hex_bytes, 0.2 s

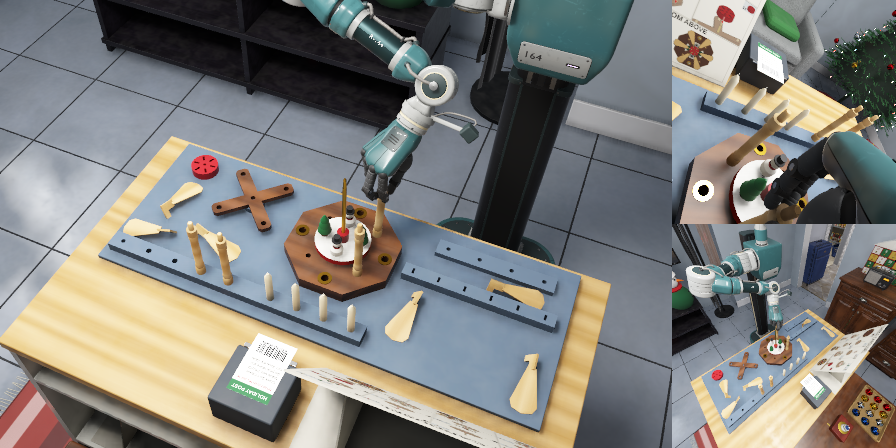R 101 981 876, -8 100 0, -74 -6 -66, 10, tips 15 31 125, 24 53 125, 6 60 125, -10 43 56, -22 42 51. Base. Camera 1948, 1 78 63, 100 -1 0

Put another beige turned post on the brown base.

800800800800800800DBA8007D98048038228037FD817802800800800800800800800800800
